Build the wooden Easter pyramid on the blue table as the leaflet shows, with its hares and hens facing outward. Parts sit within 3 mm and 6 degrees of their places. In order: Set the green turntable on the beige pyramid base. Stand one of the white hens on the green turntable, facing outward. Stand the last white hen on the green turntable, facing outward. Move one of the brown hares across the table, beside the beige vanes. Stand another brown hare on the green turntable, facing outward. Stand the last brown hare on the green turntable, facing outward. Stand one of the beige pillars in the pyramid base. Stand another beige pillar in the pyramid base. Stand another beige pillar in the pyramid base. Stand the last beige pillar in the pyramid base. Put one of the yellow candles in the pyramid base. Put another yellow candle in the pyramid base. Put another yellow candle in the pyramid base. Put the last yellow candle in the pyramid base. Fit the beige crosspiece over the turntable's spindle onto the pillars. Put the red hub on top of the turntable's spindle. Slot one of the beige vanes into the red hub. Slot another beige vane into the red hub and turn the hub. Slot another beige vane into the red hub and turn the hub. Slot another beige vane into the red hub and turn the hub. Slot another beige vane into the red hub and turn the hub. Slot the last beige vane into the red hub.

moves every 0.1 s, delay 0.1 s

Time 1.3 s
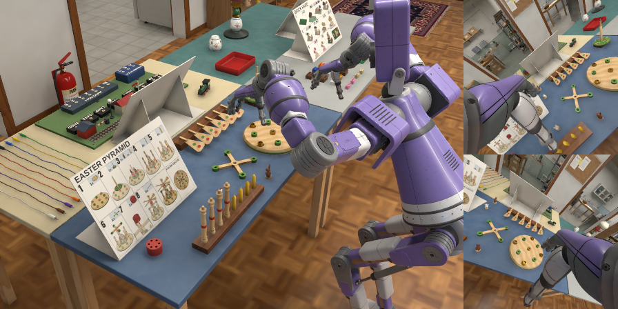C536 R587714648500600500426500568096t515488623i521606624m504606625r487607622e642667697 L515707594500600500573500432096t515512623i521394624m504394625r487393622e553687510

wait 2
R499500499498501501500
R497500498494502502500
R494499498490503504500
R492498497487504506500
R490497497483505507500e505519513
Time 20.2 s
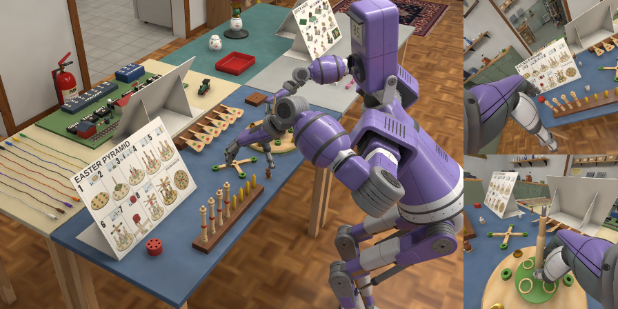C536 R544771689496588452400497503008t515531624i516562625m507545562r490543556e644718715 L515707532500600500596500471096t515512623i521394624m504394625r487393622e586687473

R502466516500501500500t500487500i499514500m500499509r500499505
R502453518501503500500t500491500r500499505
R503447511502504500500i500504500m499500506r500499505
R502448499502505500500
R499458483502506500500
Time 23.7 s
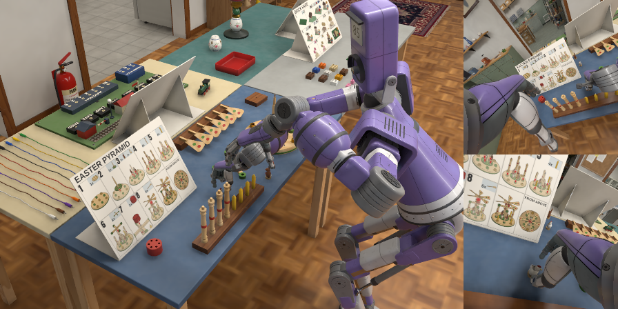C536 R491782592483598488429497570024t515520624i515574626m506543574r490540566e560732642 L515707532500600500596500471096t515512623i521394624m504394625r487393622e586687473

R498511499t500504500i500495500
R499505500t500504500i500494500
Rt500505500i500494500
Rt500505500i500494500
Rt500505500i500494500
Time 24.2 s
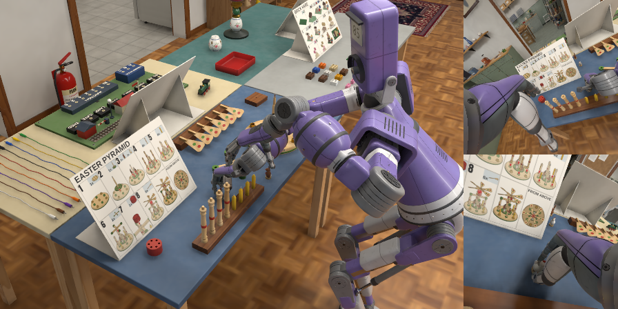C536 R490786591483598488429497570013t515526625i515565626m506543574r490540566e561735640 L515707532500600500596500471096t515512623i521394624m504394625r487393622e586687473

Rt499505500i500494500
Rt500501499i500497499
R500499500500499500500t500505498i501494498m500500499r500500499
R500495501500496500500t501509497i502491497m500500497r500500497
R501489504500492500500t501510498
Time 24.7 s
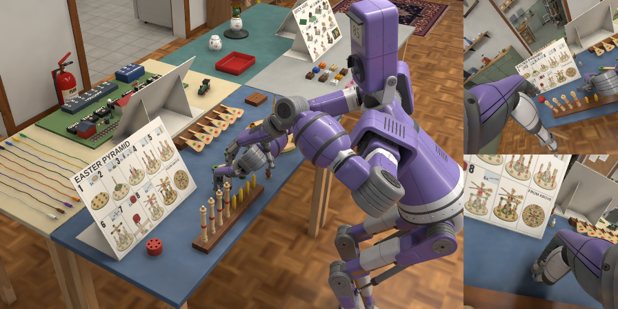C536 R490786591484598487428497569009t515528624i516561626m506543574r490540565e561735641 L515707532500600500596500471096t515512623i521394624m504394625r487393622e586687473

R503485513500485500500m500500497r500500497
R505483522500478500500m500500497r500500497
R508479536500473500500m500500497e512488564
R512477545499473500500m500500497r500500497e519484570
R515477554499474500500e527483572
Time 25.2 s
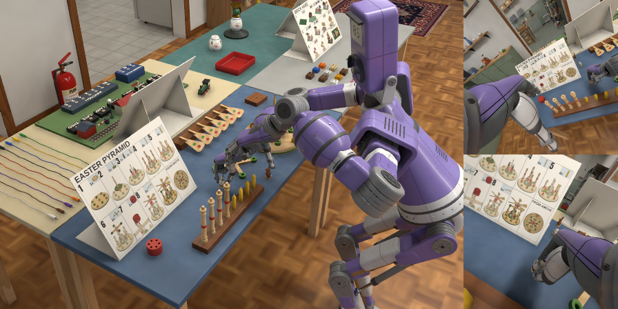C536 R493778602488598483409496542008t515529624i516561626m506544569r490540561e563732659 L514707532500600500596500471096t515512623i521394624m504394625r487393622e586687473

R517479558500475499500m500500497r500501497e534484568
R518482558500476499500e538486559
R519484561500477499500m500500497r500501498e543484555
R520486562499477500500e545485548
R521488561499478500500e545486540
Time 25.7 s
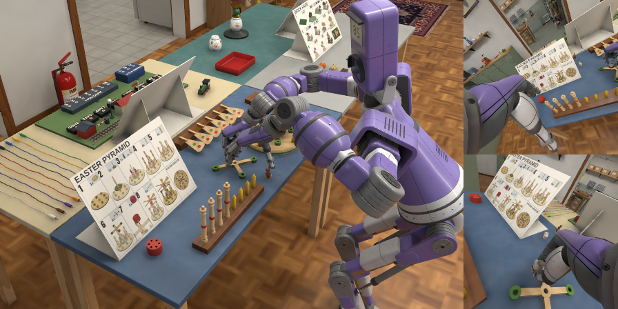C536 R502768631497598480400497500008t515529624i516561626m506544565r490542557e580723692 L515707532500600500596500471096t515512623i521394624m504394625r487393622e585687473

R522491560499479499500t502509498m500501498r500501499
R523493560500479499500
R525496559500478500500
R527498559500478500500
R529500558500477499500
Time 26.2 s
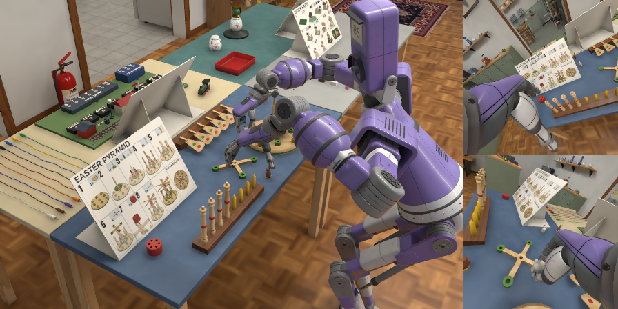C536 R515764661504598480407496462009t516529624i516561626m506545562r490543556e602719708 L515707532500600500596500471096t515512623i521394624m504394625r487393622e585687473

R531502556499476499500
R533505552499474499500
R532508547500473499500e506501502
R526511535500473499500e496502498
R520513526500475499500e489503496
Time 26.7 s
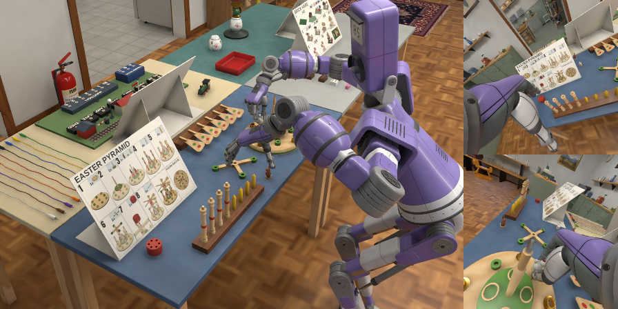C536 R531766688512598484432496427009t516529624i516561626m506545562r490543556e612720712 L515707532500600500596500471096t515512623i521394624m504394625r487393622e586687473

R512515513500481499500
R505513505500488499500
R502509501
R501503500501498499500
hold
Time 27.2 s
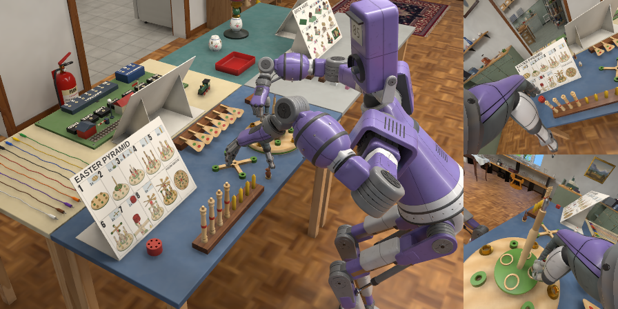C536 R535772693516598486452496413009t516529624i516561626m506545562r490543556e608722710 L515707532500600500596500471096t515512623i521394624m504394625r487393622e586687473

R500500500
hold
R499502501
R499504501500499500500
R500506500
R500506499
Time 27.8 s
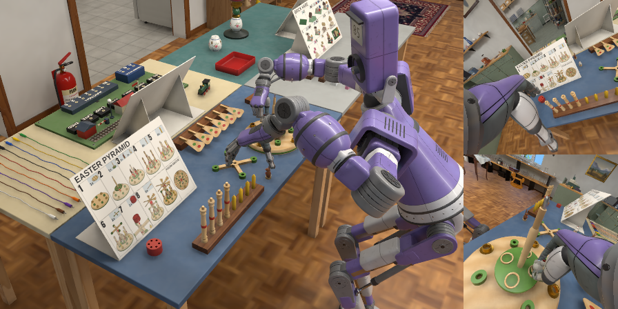C536 R535772693517598487452497412009t516529624i516561626m506545562r490543556e607722710 L515707532500600500596500471096t515512623i521394624m504394625r487393622e586687473

R500506500
R500506500
hold
hold
hold
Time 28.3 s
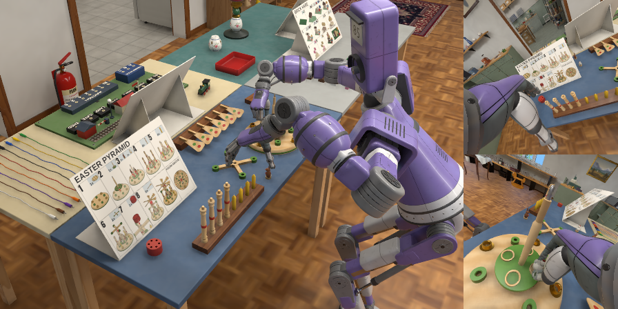C536 R535775693517598487453497412009t516529624i516561626m506545562r490543556e607724709 L515707532500600500596500471096t515512623i521394624m504394625r487393622e586687473

R500500500t500504499i500496499
R500501500t499500500i500499500
Rt500499500i500501500
Rt500498500i500502500
Rt501498500i500502500
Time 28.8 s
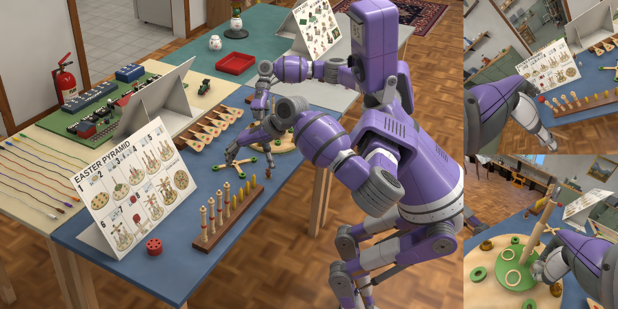C536 R535775693517598487453497412011t516528625i516563626m506545562r490543556e607724709 L515707532500600500596500471096t515512623i521394624m504394625r487393622e586687473

R500498500t500497500i500503500
R498489501t500493500i500509500m500499504r500499504
R496479503500501501500t499488500i499514500m500499506r500499505
R494473502499506500500t499491500m500500507r500499505
R492471498499513499500m500500506r500499505
